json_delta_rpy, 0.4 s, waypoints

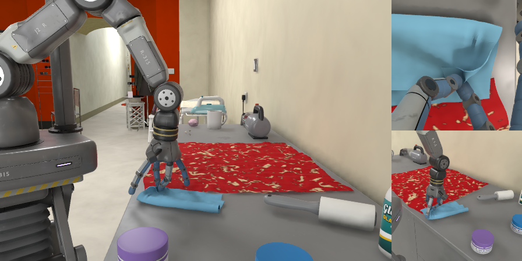R 198 299 28, -12 -5 -99, -99 9 11, 0, tips 0 -2 122, 75 0 122, 0 7 124, -75 0 122. Camera 846 -82 316, -78 59 -19, 60 80 0

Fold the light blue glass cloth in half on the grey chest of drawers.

{"arm": {"position": {"x": 5.0, "y": 10.4, "z": 12.8}, "rotation": {"roll": -2.2, "pitch": 18.6, "yaw": 8.1}, "thumb": {"thumb_x": 0.0, "thumb_y": 24.9, "thumb_z": -21.4}, "index": {"index_x": 0.7, "index_y": 0.0, "index_z": -0.4}, "middle": {"middle_x": 0.0, "middle_y": -37.7, "middle_z": -35.3}, "ring": {"ring_x": -0.8, "ring_y": 0.0, "ring_z": -0.4}}}
